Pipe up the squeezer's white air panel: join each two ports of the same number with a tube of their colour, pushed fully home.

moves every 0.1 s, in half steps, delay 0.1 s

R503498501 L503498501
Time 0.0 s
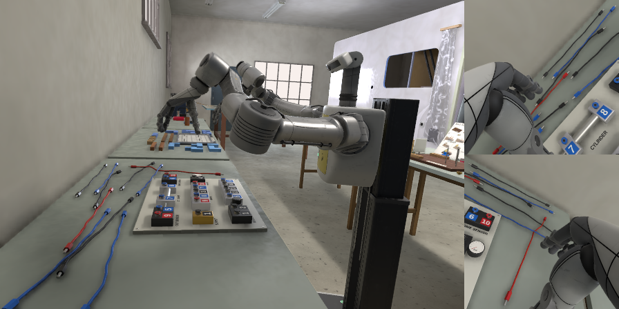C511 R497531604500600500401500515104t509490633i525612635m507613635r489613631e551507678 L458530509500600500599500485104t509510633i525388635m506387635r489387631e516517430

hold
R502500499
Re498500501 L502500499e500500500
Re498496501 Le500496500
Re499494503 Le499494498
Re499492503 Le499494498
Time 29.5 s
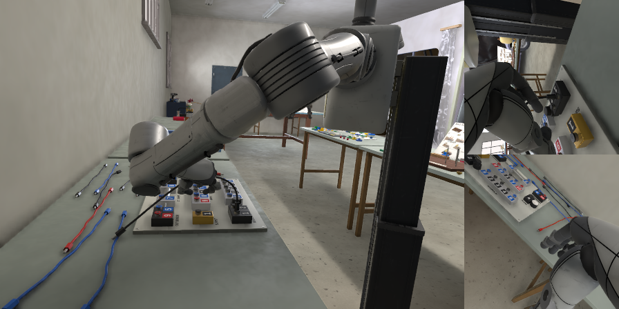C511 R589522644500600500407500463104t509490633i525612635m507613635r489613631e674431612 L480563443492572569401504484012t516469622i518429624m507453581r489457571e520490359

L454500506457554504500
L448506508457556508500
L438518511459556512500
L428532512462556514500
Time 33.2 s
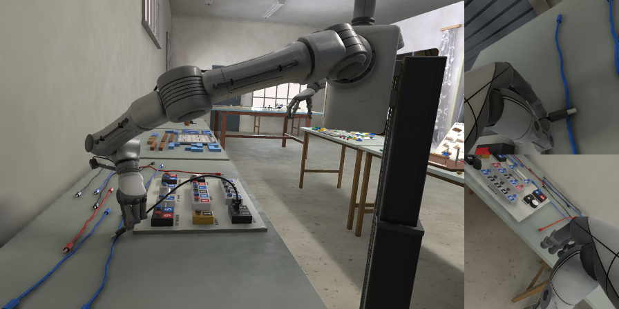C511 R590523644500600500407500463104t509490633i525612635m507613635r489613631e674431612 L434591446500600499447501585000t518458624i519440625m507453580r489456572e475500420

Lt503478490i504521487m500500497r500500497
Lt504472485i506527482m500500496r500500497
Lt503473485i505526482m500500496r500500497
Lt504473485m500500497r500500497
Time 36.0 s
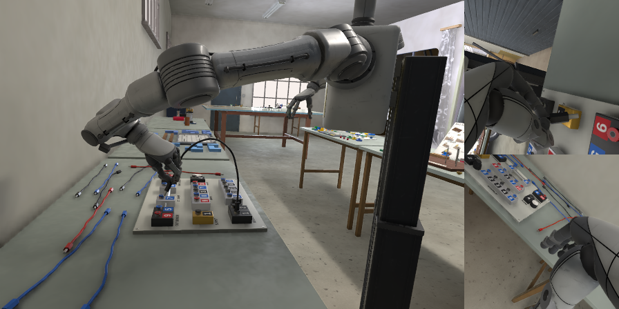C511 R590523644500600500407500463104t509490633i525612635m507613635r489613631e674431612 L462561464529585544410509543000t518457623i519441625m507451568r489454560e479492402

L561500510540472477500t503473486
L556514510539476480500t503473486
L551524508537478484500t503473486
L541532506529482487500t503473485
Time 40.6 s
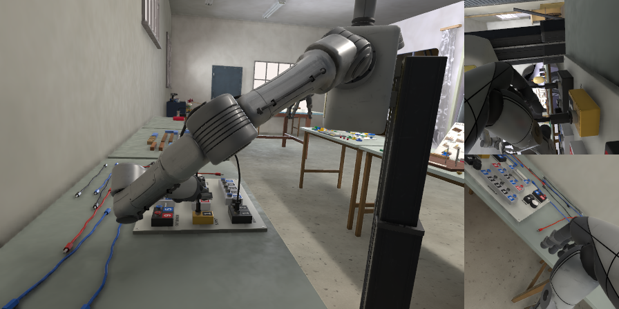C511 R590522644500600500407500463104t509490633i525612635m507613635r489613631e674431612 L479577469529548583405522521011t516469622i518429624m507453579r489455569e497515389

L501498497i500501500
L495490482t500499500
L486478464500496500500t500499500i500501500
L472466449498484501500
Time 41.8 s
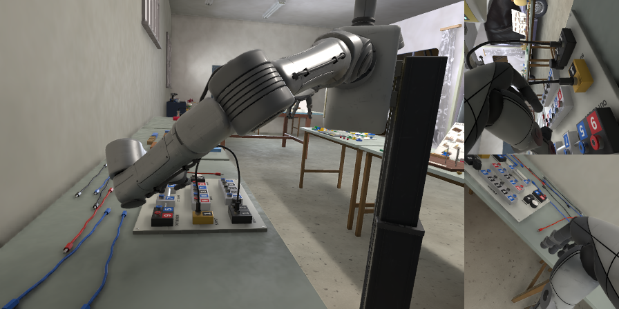C511 R589522644500600500407500463104t509490633i525612635m507613635r489613631e674431612 L458567458473565571412513454012t516469622i518429623m507453580r489456571e508497369

L480502514469442487500
L482504513470442481500
L482504513472442476500
L482506513477444471500
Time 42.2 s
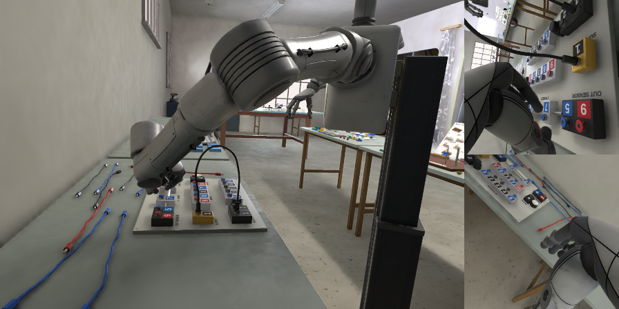C511 R590522644500600500407500463104t509490633i525612635m507613635r489613631e674431612 L452569460457582537441505420012t516469622i518429623m507453580r489456571e507487367

L481506512480446470500
L482508509484446468500
L483508506487444466500
L483508506491444464500
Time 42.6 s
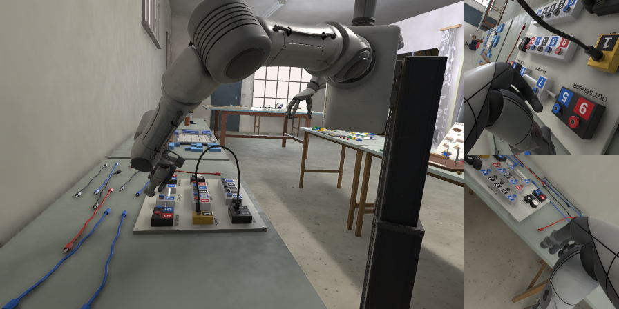C511 R589523644500600500407500463104t509490633i525612635m507613635r489613631e674431612 L448571461468594507479500402012t516469622i518429623m507453580r489456571e497477374

L482508505495442464500
L481508503503442465500
L479510504505442466500
L479512502511442468500
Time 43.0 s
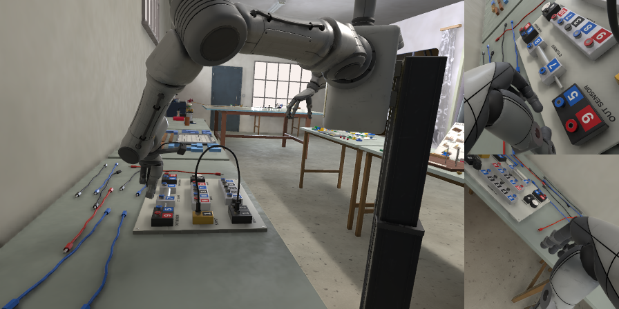C511 R589523644500600500407500463104t509490633i525612635m507613635r489613631e674431612 L445574462494600495521496402012t516469622i518429623m507453580r489456571e489471383

L477512503514442470500
L476512501516442474500
L475512504520440477500
L475514504523440479500
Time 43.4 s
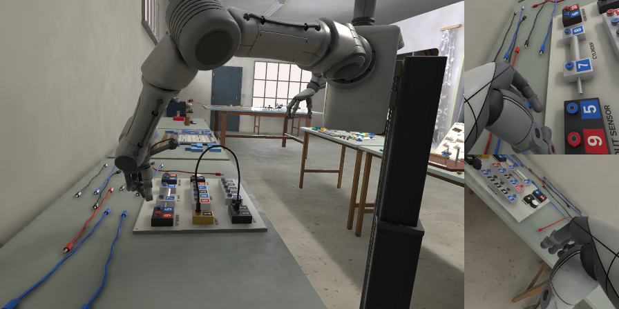C511 R589523644500600500407500463104t509490633i525612635m507613635r489613631e674431612 L441577463518598507560495420012t516469622i518429623m507453580r489456571e487473385

L473514505526438485500
L471512508526438489500
L470512511525438492500
L466514513523438497500
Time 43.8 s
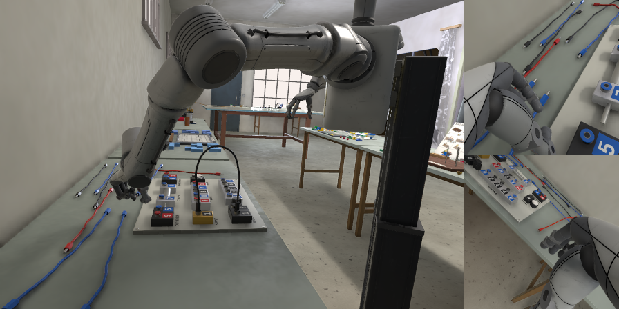C511 R589522644500600500407500463104t509490633i525612635m507613635r489613631e674431612 L434580466522591534589496454012t516469622i518429623m507453580r489456571e490482383

L466516517521440501500
L471518517519446502500
L472522516518452504500
L478528514514460506500
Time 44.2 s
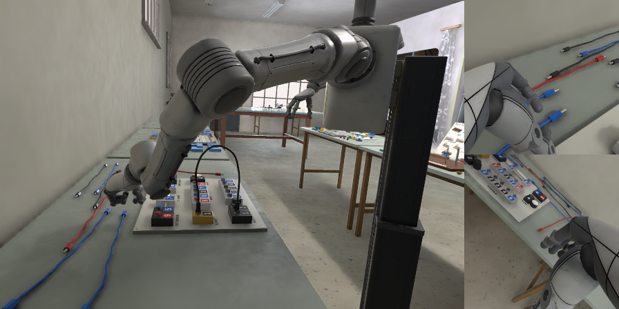C511 R589523644500600500407500463104t509490633i525612635m507613635r489613631e674431612 L426583470505584554600498495012t516469622i518429623m507453580r489456571e494495382

L481534512512468505500e524582517
L489534510508480503500e527578518
L496532504504490503500
L500518500
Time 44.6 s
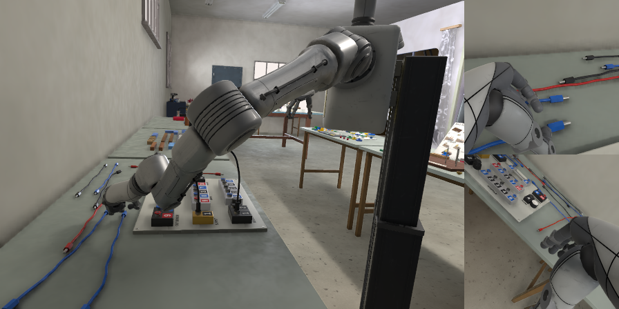C511 R589523644500600500407500463104t509490633i525612635m507613635r489613631e674431612 L421590473490579561598499518012t516469622i518429623m507453580r489456571e498511385

L502506499499498503500
hold
hold
hold
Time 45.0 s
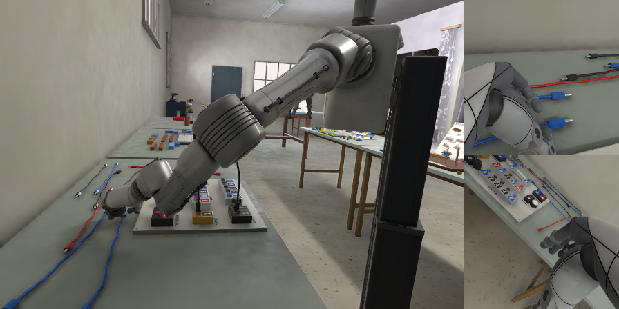C511 R589523644500600500407500463104t509490633i525612635m507613635r489613631e674431612 L421592473487579561598500520012t516469622i518429623m507453580r489456571e500515386

hold
L502508499
L503516501
L503518501499500498500
L500516500t500499500i500501500
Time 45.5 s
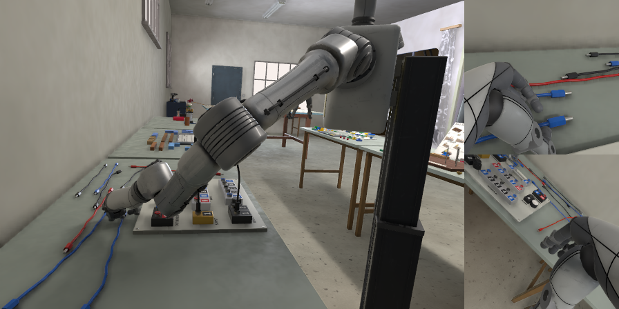C511 R589523644500600500407500463104t509490633i525612635m507613635r489613631e674431612 L421594474487579560598500520012t516469622i518429623m507453580r489456571e501517387

L500514500
L503514501t500493498i501506498m500500499r500500499
Lt501487496i502513495m500500496r500500497
L504508500499500503500t502482494i504520491r500500497
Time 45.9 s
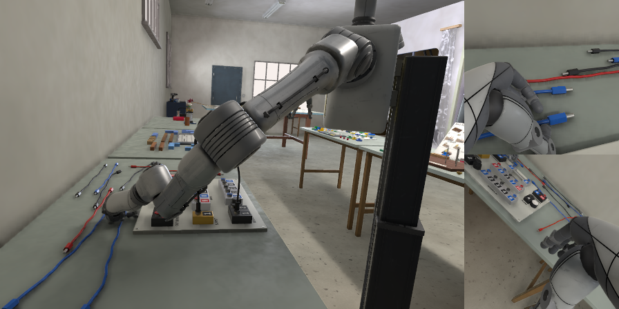C511 R590523644500600500407500463104t509490633i525612635m507613635r489613631e674431612 L420596474488579560598499520007t517465621i518430623m507453580r489456571e500518388

Lt502481493i504520490m500500496r500500497
Lt501483494i503517492m500500497r500500497
Lt501485495i503515493m500500497r500500497
Lt501484494m500500497r500500497
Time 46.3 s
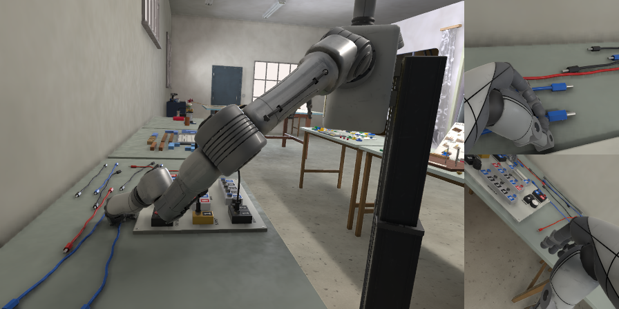C511 R589523644500600500407500463104t509490633i525612635m507613635r489613631e674431612 L421598474488579560598500520000t519457619i520441620m507453575r489456567e501519388

Lt501483493i503516491m500500497r500499497
Lt502482492i504517490m500500497r500499497
Lt502481492m500500497r500499497
Lt501483493i503516491m500500497
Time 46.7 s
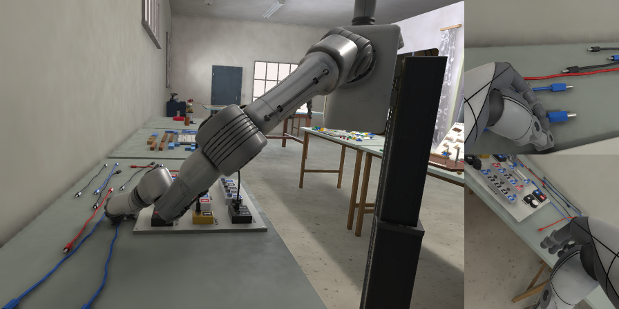C511 R589523644500600500407500463104t509490633i525612635m507613635r489613631e674431612 L421598474487579560598500520000t519457621i520441622m507453571r489455563e501519388

L503490501t501488496i502511495m500499497r500499497
L507470501497502499500t501490497i502509496
L516448505493504499500t501489496i502510495m500499499r500498499
L531432513485506496500t501487495i502512494e461416489
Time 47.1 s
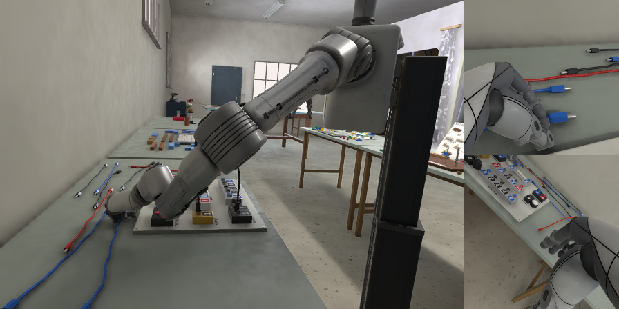C511 R589523644500600500407500463104t509490633i525612635m507613635r489613631e674431612 L421595474488580559598500520000t519457621i520441623m507452567r489454560e500517387

L546420524476510497500t501486494i502514493e450400498
L560416535464514496500t502483492i503517490
L573416542460516496500t502480491i504519489
L578416544462518497500t502478489i504521487
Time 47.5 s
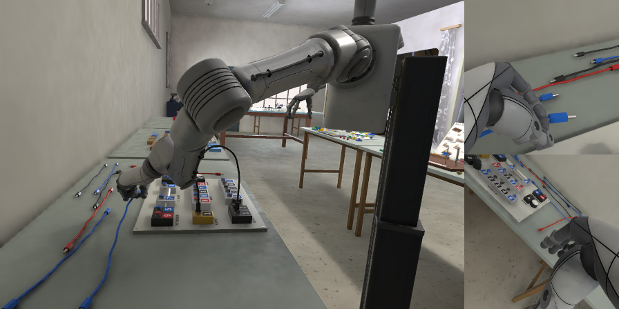C511 R589523644500600500407500463104t509490633i525612635m507613635r489613631e674431612 L430579479493589546599501513000t519456622i520441623m507452567r489453560e491498386

L569414535478514500500t503477488i505523485e474442515
L548412520504508504500t503476488e501454484
L547424517510506506500t503476487e507472483
L570450527488506506500t503476487e481490525
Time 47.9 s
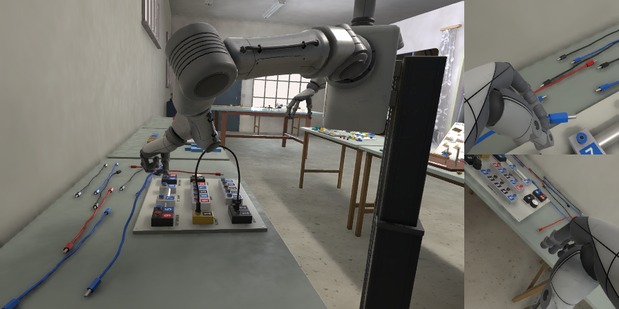C511 R589523644500600500407500463104t509490633i525612635m507613635r489613631e674431612 L444561485495594533600504504000t518457622i519442623m507452567r489453560e487485387

L589476543462506506500t503476487e449506577
L591494551447506502500t503476487
L589504552438504502500t503476487
L589510547437504503500t503476487
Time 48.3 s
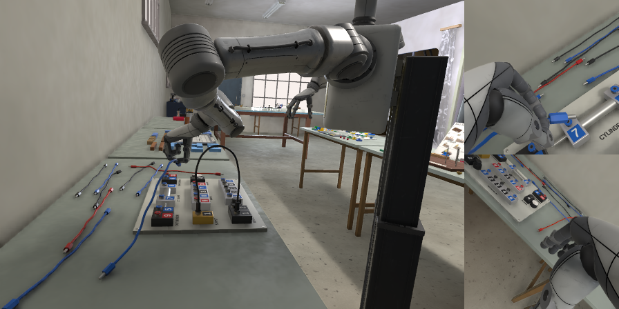C511 R590522643500600500407500463104t509490633i525612635m507613635r489613631e674431612 L461555492492599513600508499000t518457622i519442623m507452567r489453560e479486400

L589512543439506504500t503476487e454522684
L586514542442506505500t503476487e461468710
L582516542443504506500t503476487e477414742
L578518539441502507500t503476487e510406750
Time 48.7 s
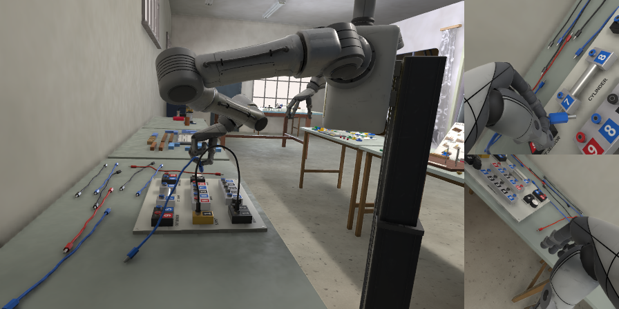C511 R589523644500600500407500463104t509490633i525612635m507613635r489613631e674431612 L479558500488595471599510491000t518457622i519442623m507452567r489453560e469488438

L574520536444502508500t503476487e547436734
L568524533450502507500t503476487e563470692
L560528526456500506500t503476487e570496653
L550534519467500506500t503476487e573514622
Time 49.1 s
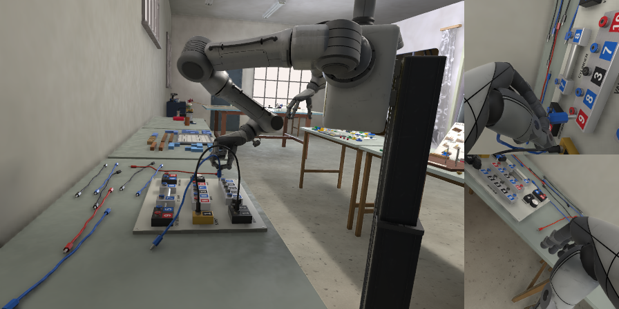C511 R590523644500600500407500463104t509490633i525612635m507613635r489613631e674431612 L494562506481575436598512485000t518457622i519442623m507452567r489453560e476475486

L537536515475500504500t503476487e565516593
L522534509485500501500t503476487e551510566
L512524505494500501500t503476487e535500543
L504512500t503476487e517496521
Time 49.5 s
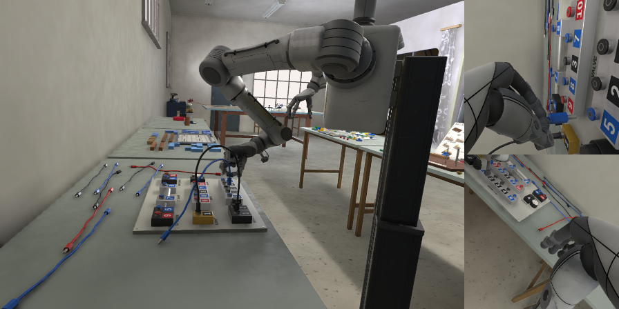C511 R590523644500600500407500463104t509490633i525612635m507613635r489613631e674431612 L502569509479560423598512483000t518457622i519442623m507452567r489453560e490477506

Lt503476487
Lt503476487
Lt503476487
L502500499t503476487
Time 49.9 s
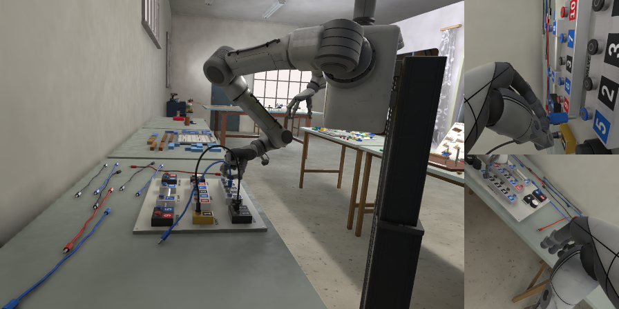C511 R590523644500600500407500463104t509490633i525612635m507613635r489613631e674431612 L502571510479559422598512483000t518457622i519442623m507452567r489453560e492477509

L504504500507500501500t503476487e506494508
L505506502509500500500t503476487e507488510
L503506501t503476487e512488514
L501506497503500501500t503476487e511492512
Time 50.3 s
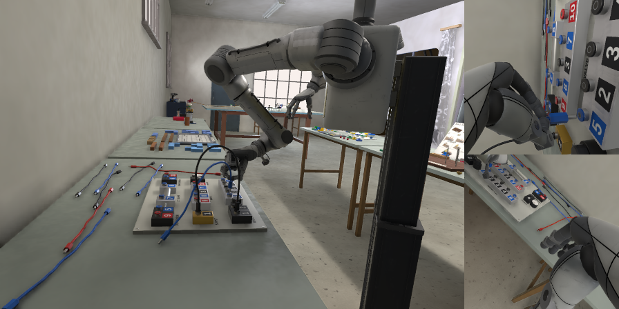C511 R590523644500600500407500463104t509490633i525612635m507613635r489613631e674431612 L503572510479562425598513483000t518457622i519442623m507452567r489453560e492476510

L500504496t503476487e510496511
L501504497t503476487e504502504
L501506497t503476487
L501506497t503476487
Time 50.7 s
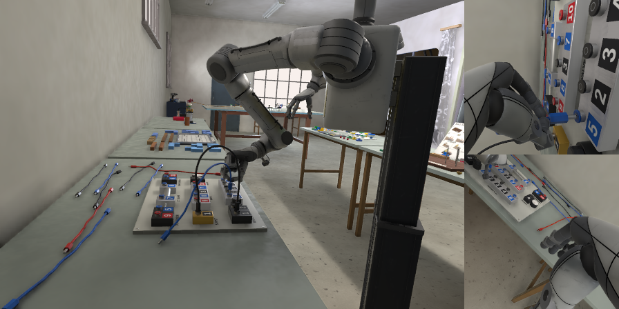C511 R590523644500600500407500463104t509490633i525612635m507613635r489613631e674431612 L503573510479563425598513483000t518457622i519442623m507452567r489453560e494475512

Lt503476487
Lt503476487
Lt503476488
Lt503476488
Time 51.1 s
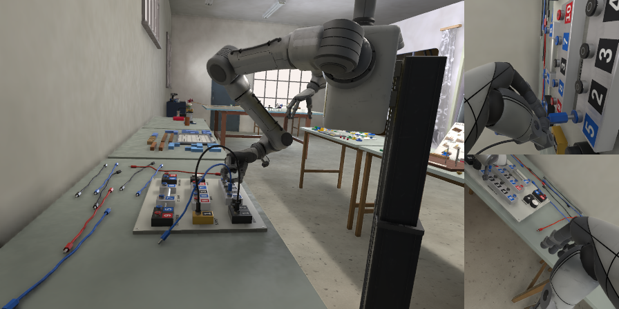C511 R590523644500600500407500463104t509490633i525612635m507613635r489613631e674431612 L503574510479563425598513483000t518457622i519442623m507452567r489453560e494476512

L501500497t503476487
L501506497t503476487
L501512497t503476487
L501514497t503476488
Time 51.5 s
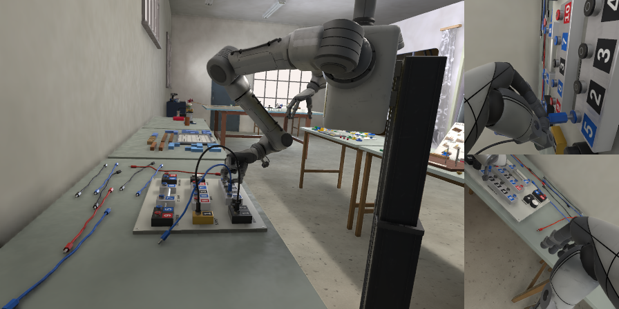C511 R590523644500600500407500463104t509490633i525612635m507613635r489613631e674431612 L503575510479563425598513483000t518457622i519442623m507452567r489453560e494476512

L501514497t503476488
L501516497t503476488
L501516497t503476487
Lt503476487
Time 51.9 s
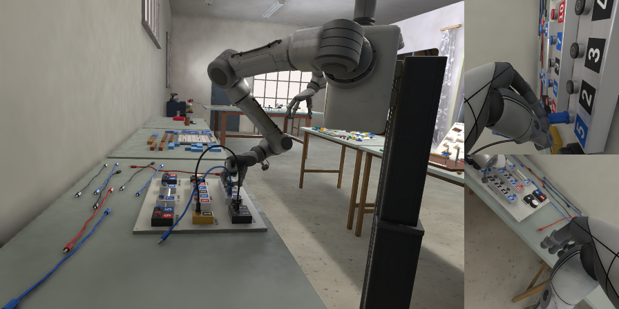C511 R590523644500600500407500463104t509490633i525612635m507613635r489613631e674431612 L503578510478562425598513483000t519457622i519442623m507452567r489453560e495479512

Lt503476488
Lt503476488
Lt503476488
L501508497t503476488
L501500497t503476488
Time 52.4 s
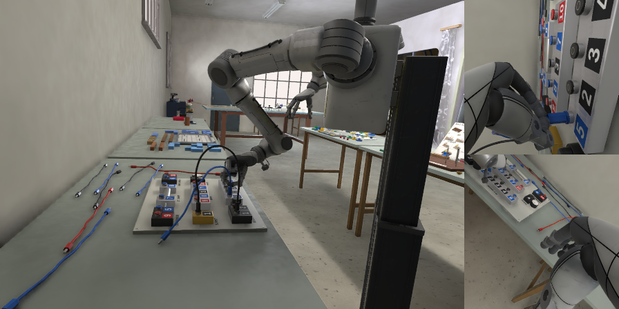C511 R590523644500600500407500463104t509490633i525612635m507613635r489613631e674431612 L503578510478563425598513483000t519457622i519442623m507452567r489453560e495479512

L501494497t503477488i505521486m500500501r500501501
Lt501487493i503512492m500501504r500502503
Lt499503499i500497499m500501505r500501505
Lt498512500i497488500m499500509r500503508
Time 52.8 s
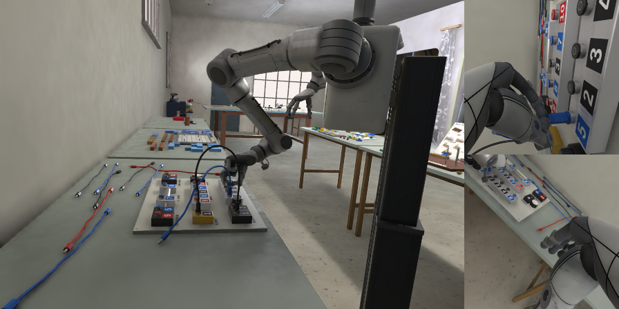C511 R589523644500600500407500463104t509490633i525612635m507613635r489613631e674431612 L502577510479563425598513483000t518457622i523442623m507452570r489454562e494478512

Lt498514500i494486501m499499508r500503508
Lt498510501m500500506r500501506
Li499497501m500501504
L501498497m500501501
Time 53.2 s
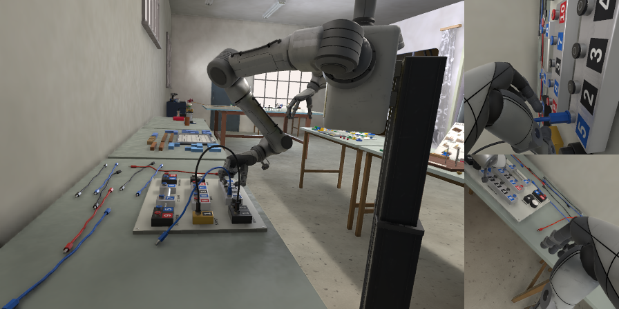C511 R590523644500600500407500463104t509490633i525612635m507613635r489613631e674431612 L503577510479563425598513483013t516470622i518428623m507452579r489457571e495478512

L501494502i500501500m500500501
L505480518502502499500t500499500
L503462532504508498500
L493444544510518497500
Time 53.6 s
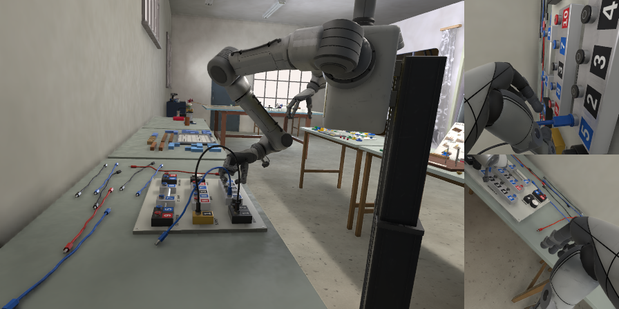C511 R589523644500600500407500463104t509490633i525612635m507613635r489613631e674431612 L503574513478564426597513482013t516470622i518429624m507453580r489456571e495477512

L474430547518532495500
L451424536524546490500
L433426523528556484500
L423436507529562478500
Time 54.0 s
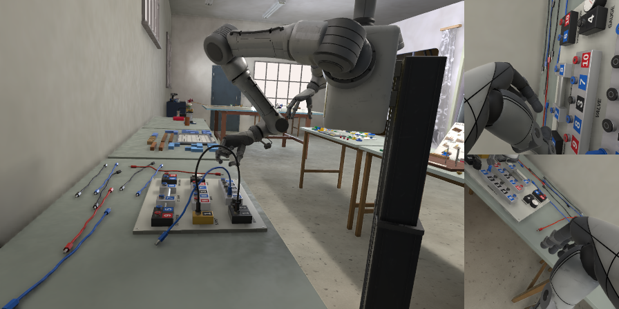C511 R590523644500600500407500463104t509490633i525612635m507613635r489613631e674431612 L495560524464574444590512458012t516469622i518429624m507453580r489456571e491460509

L421446495528564475500e421418338
L425456484520564474500e415464292
L427468474514566475500e427500259
L427482463511568477500e456512258
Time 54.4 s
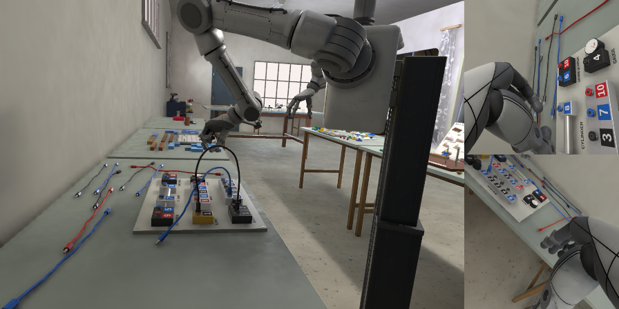C511 R589523644500600500407500463104t509490633i525612635m507613635r489613631e674431612 L478550525460588475563507423012t516469622i518429624m507453580r489456571e475443476

L430490455505568479500e488504291
L434502448501570484500e509500332
L438510444498572487500
L443520437495570491500
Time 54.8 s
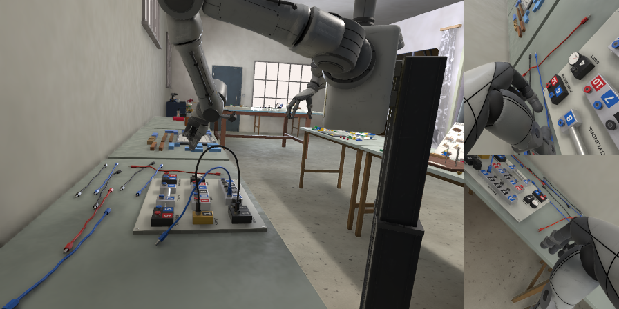C511 R590522644500600500407500463104t509490633i525612635m507613635r489613631e674431612 L464548517465594496517503402012t516469622i518429624m507453580r489456571e471443433

L446528429494570492500
L448534423496570496500
L452536419496570497500
L458538416496570497500
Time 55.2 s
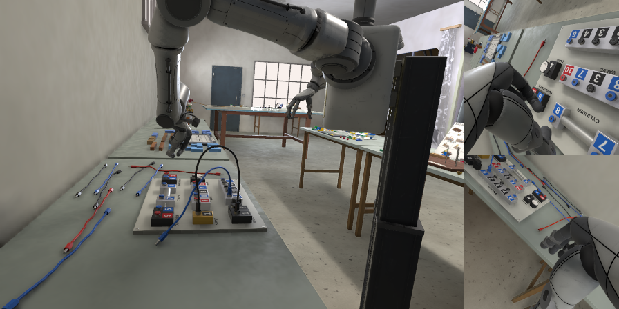C511 R589523644500600500407500463104t509490633i525612635m507613635r489613631e674431612 L453554504469595510466499406012t516469622i518429624m507453580r489456571e474451412

L465538417496570497500
L471536421496570496500
L479536423493570495500
L485534422491570496500
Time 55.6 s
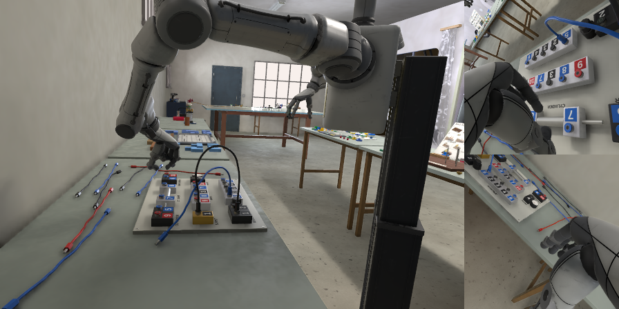C511 R589522644500600500407500463104t509490633i525612635m507613635r489613631e674431612 L446561488479595521423498436012t516469622i518429624m507453580r489456571e475462406

L493534420490570494500
L504532419488570495500
L515530419485572496500e485510541
L528528418481570498500e487496540
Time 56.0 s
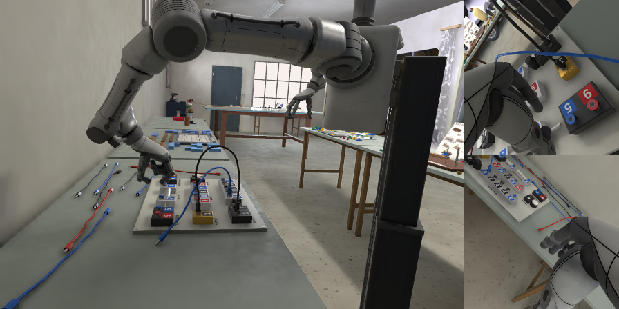C511 R589523644500600500407500463104t509490633i525612635m507613635r489613631e674431612 L445568471494597522401497484012t516469622i518429624m507453580r489456571e473468412

L538526420479568499500e490498530
L544526424479566499500e496502511
L544528428480562501500
L542530436484556504500e498502505
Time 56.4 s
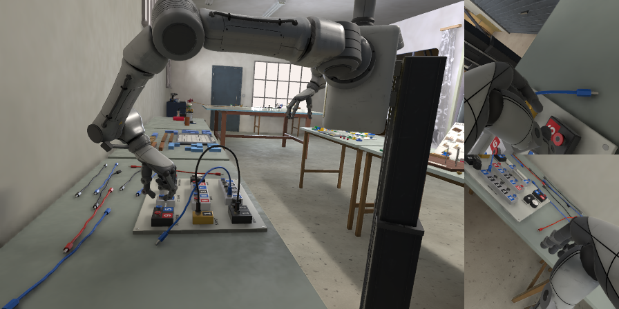C511 R590523644500600500407500463104t509490633i525612635m507613635r489613631e674431612 L453574455502599511406498533012t516469622i518429624m507453580r489456571e471467416

Re497500504 L537532445487548505500e501510497
L534536456488538504500e499516498
L528538468490530503500e495516512
L520536481494518501500
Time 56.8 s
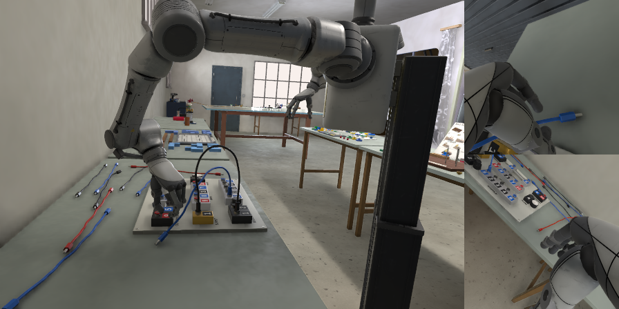C511 R590522644500600500407500463104t509490633i525612635m507613635r489613631e674431612 L460581444500600502422499562012t516469622i518429624m507453580r489456571e472468415

L513528491498508501500
L507514496
hold
hold
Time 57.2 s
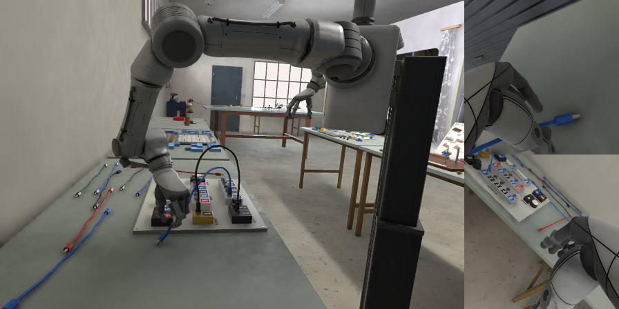C511 R589523644500600500407500463104t509490633i525612635m507613635r489613631e674431612 L462586443500600500426499567012t516469622i518429624m507453580r489456571e471470417

L499508498
L498516496502500499500
L499518498
L502516499502500499500t500499500i500502500
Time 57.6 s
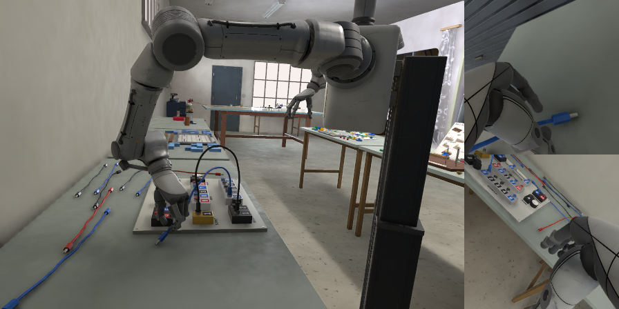C511 R590523644500600500407500463104t509490633i525612635m507613635r489613631e674431612 L462589442500600501426500567012t516469622i518429624m507453580r489456571e471472417

L503512501i500501500
L504510500t500493498i501507497m500500499r500500499
Lt500499500i500501500m500500501r500501500
Lt500497499i500503499m499500500r500501500
